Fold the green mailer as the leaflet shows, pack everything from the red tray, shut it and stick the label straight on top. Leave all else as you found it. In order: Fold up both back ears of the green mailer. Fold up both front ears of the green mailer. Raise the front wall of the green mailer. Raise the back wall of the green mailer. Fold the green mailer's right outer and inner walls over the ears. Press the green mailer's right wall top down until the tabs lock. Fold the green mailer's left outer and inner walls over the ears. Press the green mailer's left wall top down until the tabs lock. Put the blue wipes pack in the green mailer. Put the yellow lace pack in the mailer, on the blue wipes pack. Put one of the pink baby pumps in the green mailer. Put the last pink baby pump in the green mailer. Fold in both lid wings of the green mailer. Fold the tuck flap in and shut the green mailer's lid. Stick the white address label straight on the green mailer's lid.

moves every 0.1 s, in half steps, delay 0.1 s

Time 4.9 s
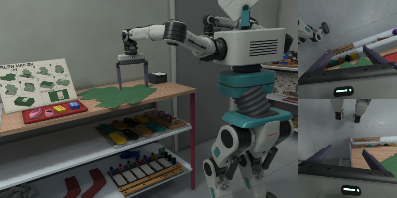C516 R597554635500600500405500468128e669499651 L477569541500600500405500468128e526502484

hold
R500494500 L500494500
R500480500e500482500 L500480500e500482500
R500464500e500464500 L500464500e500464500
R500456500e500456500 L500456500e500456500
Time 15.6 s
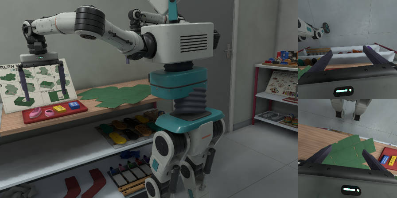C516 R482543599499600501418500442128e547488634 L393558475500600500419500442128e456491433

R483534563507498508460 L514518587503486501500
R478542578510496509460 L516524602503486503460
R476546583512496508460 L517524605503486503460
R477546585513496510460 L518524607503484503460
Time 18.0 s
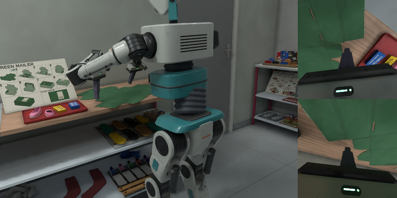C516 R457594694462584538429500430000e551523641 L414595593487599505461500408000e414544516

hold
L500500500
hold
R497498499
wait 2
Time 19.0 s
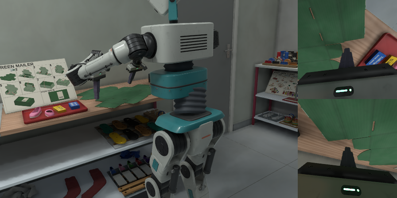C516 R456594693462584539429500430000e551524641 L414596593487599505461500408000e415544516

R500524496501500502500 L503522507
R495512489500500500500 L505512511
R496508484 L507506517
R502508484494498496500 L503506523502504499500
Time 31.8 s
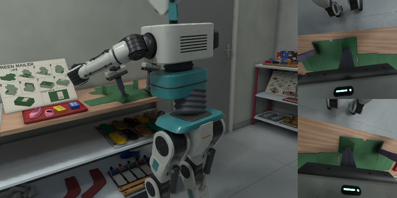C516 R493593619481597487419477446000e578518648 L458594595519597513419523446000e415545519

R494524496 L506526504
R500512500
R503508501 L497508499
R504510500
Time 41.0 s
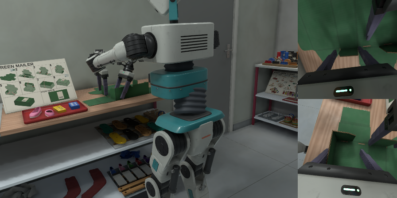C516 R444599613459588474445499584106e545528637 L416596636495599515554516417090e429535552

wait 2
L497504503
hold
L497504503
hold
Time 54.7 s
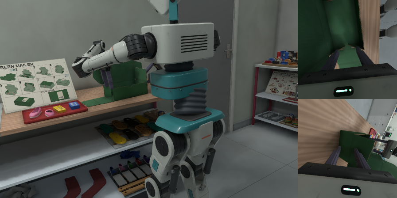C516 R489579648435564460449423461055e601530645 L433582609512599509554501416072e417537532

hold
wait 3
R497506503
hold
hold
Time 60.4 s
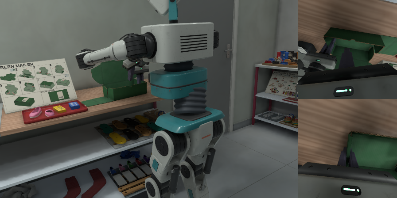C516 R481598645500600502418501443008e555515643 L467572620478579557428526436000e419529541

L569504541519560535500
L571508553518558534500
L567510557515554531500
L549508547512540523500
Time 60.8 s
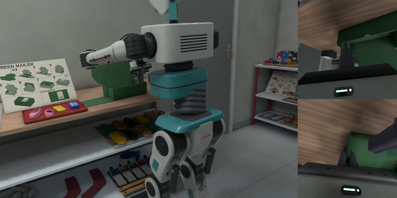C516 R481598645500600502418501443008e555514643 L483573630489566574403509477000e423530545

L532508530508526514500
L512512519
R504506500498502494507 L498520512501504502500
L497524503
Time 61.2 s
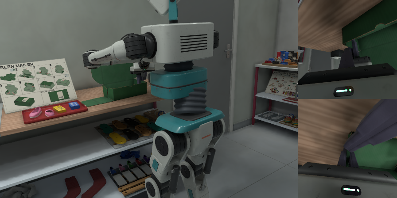C516 R481598645500600502418501443008e555514643 L489575636495562579400500494000e425530549

L499526498
L500530496
R504506498498500494510 L500538494
R504506498498500494503 L499542492e502510499
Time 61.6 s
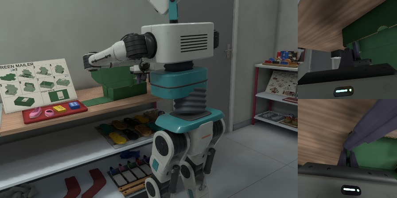C516 R482599646501600502418502443018e554515643 L489577636496559581400500495000e425533548

L499544492
L499544492
R499500503500500500500 L499546492
hold
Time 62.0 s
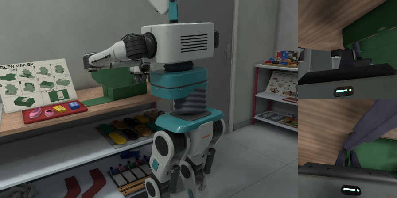C516 R482599645502600501418503443012e553515642 L489578636495557582400500495000e425534548

R499502503
L496546491486498497500
hold
L494546492
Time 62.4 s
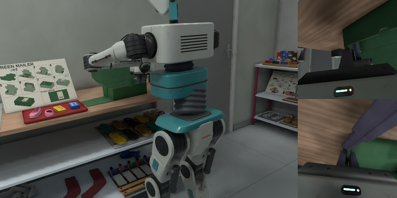C516 R482599645502600502418503443012e553515643 L489578636496557582400500495000e425534548

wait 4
R499500503
hold
hold
hold
R499504503500500500495 L496522495
L493500494
R499504503 L475484486484498498500
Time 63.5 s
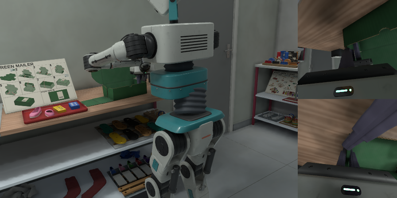C516 R482599645502600502418503443012e554515643 L490578636496558581400500495000e425533548

L456472473485496495500e469456472
L437474452480490493500
R503504501501500497497 L423484439472486490500
R509504501 L413490436469482489500
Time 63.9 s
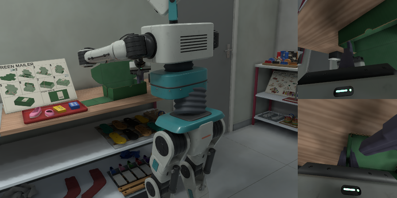C516 R482599645501600501418501443009e554515643 L481573630495567574400502491000e420526542

R518504501 L410494438468478490500e466464438
R529504503 L407496441468478490500e475460443
R536504504 L406496444468478490500
R532504504 L406496444468478490500
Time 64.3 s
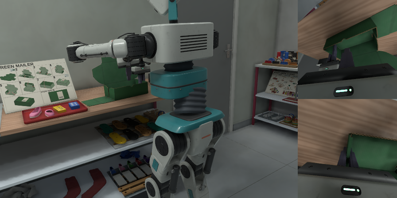C516 R485599645501600501418501443009e557515644 L461571617491583555403506475000e412518529

R523504504 L406498444466478490500
R512504504 L406498446468478490500
L406500446468478490500
L407506447473482492500
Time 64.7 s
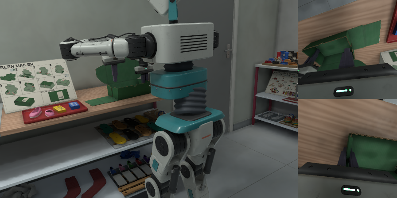C516 R489599646501600501418501443009e562514645 L441571605492594532409506458000e409514519

Re496500500 L410514448478486494500e495494467
L410522448481488495500
L409526451483488496500
L414538453485490495500
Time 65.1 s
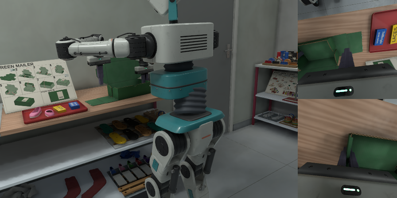C516 R489599646501600501418501443009e562514645 L421573594495599514415503448000e408513511

L420546457488494496500
L436562466493496499500
L456572477496498500500
L472560485498498501500
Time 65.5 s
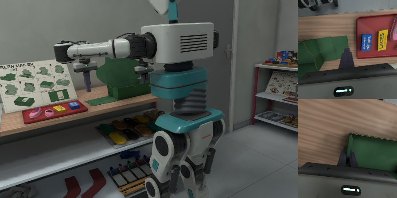C516 R489599646501600501418501443009e562514646 L404583585498600505418501443000e407517506

L484540493e500508496
L495520498e500500496
hold
hold
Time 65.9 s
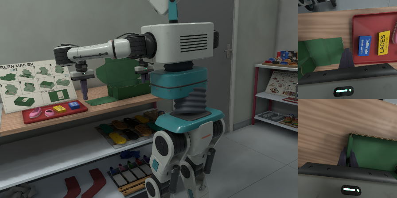C516 R489599646501600501418501443009e562514645 L400592583498600504418500442000e407520505

hold
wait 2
L502496499
hold
hold
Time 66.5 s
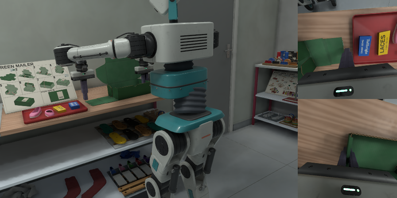C516 R489599646501600501418501443009e562514645 L400592582497600504418500442000e407520505

hold
L497528508500502500500
L495552513
L498550512500502500500
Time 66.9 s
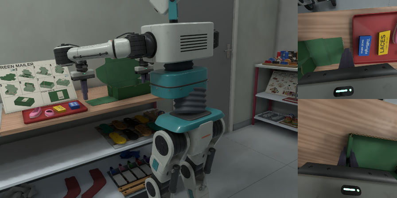C516 R490599646501600501418501443009e562514645 L400594583497600504418500443000e407520506

L502534506
L507518506
L512508508
L512502508504500494500
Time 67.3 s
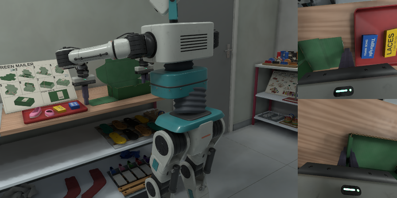C516 R490599646501600501418501443009e562514645 L400601585497600504418500443000e408523508

L514498507511502485500
L509494505522502469500
L507490506531504455500
L507486506537504448500
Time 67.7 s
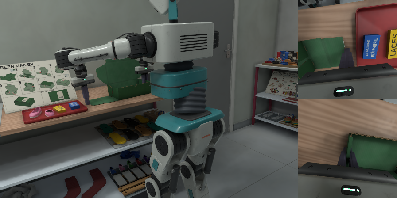C516 R490599646501600501418501443009e562514646 L401600585508599511418513445000e408524504

L509482507539504447500
L513480510537502448500
L516480513533502454500e503524503
L519478516528504463500
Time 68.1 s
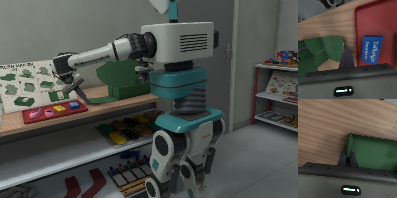C516 R490599647501600501418501443009e562514646 L402597586544582535431557456000e409529498

L524474521522504469500
L528476521517502478500
L527480519511502485500
L522490512505502491500
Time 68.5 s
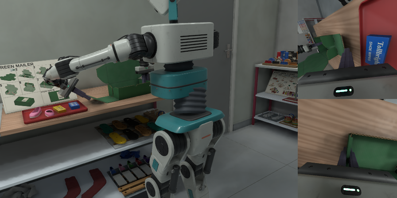C516 R490599647501600501418501443009e563514646 L405592588561564547445577467000e409533499

hold
L511506506
hold
L511506506
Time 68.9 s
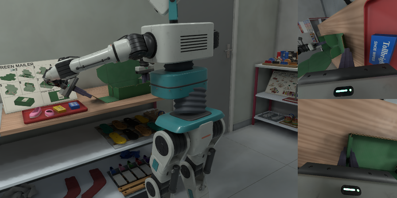C516 R490599647501600501418501443009e563514646 L406590589564560548448580470000e410534499

L514504507500502496500
L519498509503502492500
L526492515504502490500
L532484519506504489500
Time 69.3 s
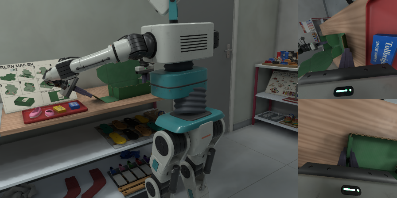C516 R490599647501600501418501443009e563514646 L408589590566557549451582471000e410534500

L535484522508502488500
L533482523508500488500
L530492520506500489500
L524502516505502491500
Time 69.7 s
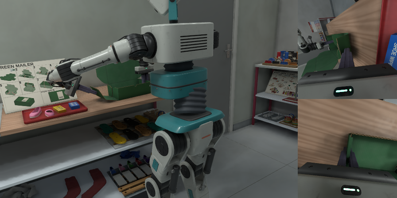C516 R490599646501600501418501443009e562514646 L415585594571548551458587476000e410536501

L512512508
L503516503
hold
L500506500500500500500
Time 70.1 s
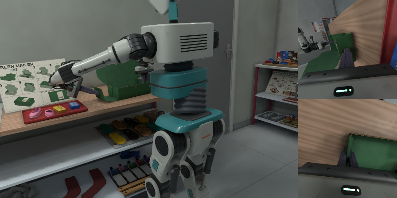C516 R490599646501600501418501443009e562514646 L417587596573545552460589478000e411538502

hold
hold
L497518497493500509500
L493536492486498519500
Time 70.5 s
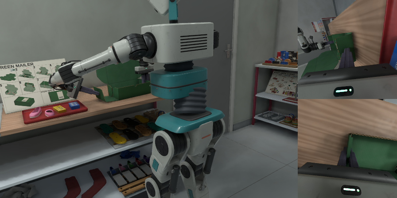C516 R490599646501600501418501443009e562514646 L417588596572546552460589477000e411539502

L496544495482498525500e495478487
L502542499483498527500
L509532505483500522500
L512524508487500516500
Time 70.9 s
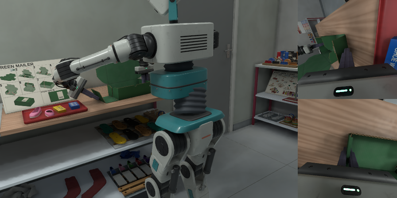C516 R490599646501600501418501443009e562514646 L416596595562564546445577467000e410535500

L513512512492500512500
L515504509
L515492509502500499500
L513482510504502494520
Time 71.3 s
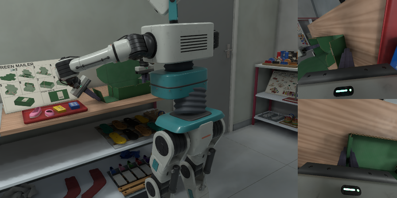C516 R490599647501600501418501443009e563514646 L418598596556570543440571463000e409533500

L512472508505502491500
L513470510505502491540
L513472512505502491540
L519474516504500494540
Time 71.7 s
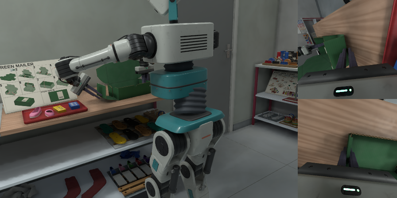C516 R490599647501600501418501443009e563514646 L419592597560566545444575466021e409533500

L531476522501500497535
L537476528500500500510
L543476532
L543476532500500500487
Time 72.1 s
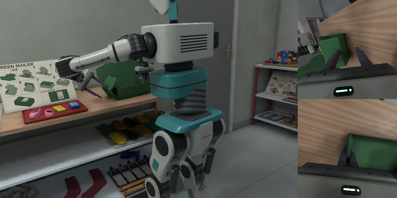C516 R490599646501600501418501443009e562514646 L426586602561564546445577467067e409532501

L539480527e497490514
L531486522
L519492514
L507496506
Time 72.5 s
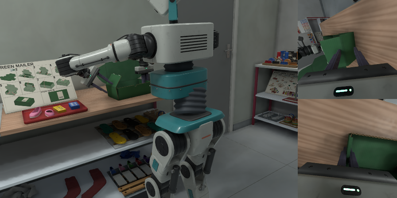C516 R490599646501600501418501443009e562514646 L434582607562564546445577467054e409531503

hold
hold
hold
hold
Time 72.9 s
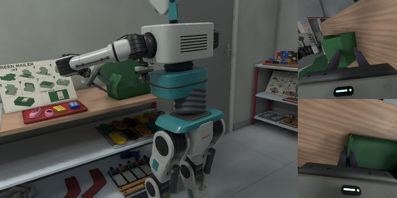C516 R490599646501600501418501443009e562514646 L434581607561564546445577467054e409531503

L498502501
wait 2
L515494509500500500486
L528486521499498503484
L529494523498498505500
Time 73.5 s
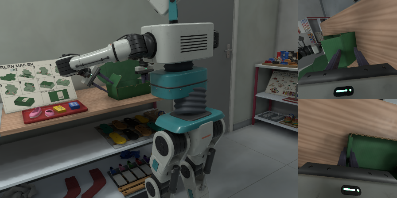C516 R490599646501600501418501443009e562514646 L435581608562564546445577467054e409531504

L519510516496498506500
L512526508492500507500
L509530507491500510500
L506530504490500513500
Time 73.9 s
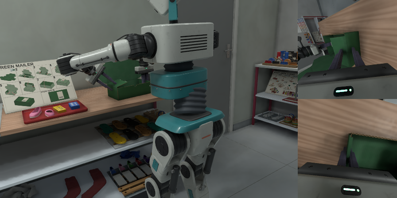C516 R490599646501600501418501443009e562514646 L439582611558568545442573464038e409530507

L505528502489498515504
L504524500485498521500
L503520501480498525506
L503520503476500531500e502466547
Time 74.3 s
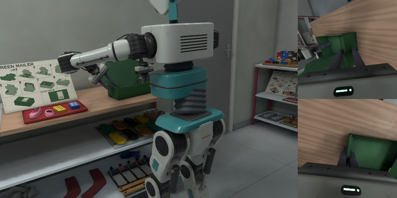C516 R490599646501600501418501443009e562514646 L440586612549577540435563458038e409528510

L505526502472498537506e506462562
L505530502470498543500e513462575
L503534501468498543500
L501536502472498542500
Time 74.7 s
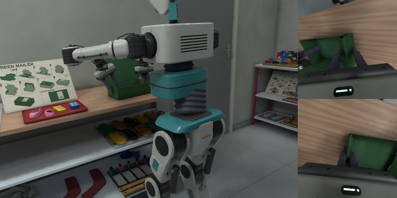C516 R490599646501600501418501443009e562514646 L442591612526594524422535448046e410521523

L499536503476498536493
L496528500482498525500
L493518499489498515477
L490510496494500507500
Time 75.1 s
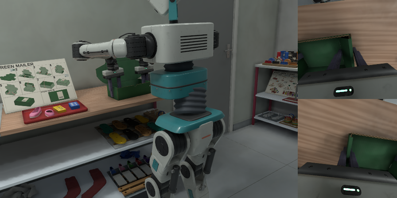C516 R490599646501600501418501443009e562514645 L442598613500600506418504443046e417518539

L494508496498500501490
L491508493498500501490
L489510494496500502490
L486510497490500502490
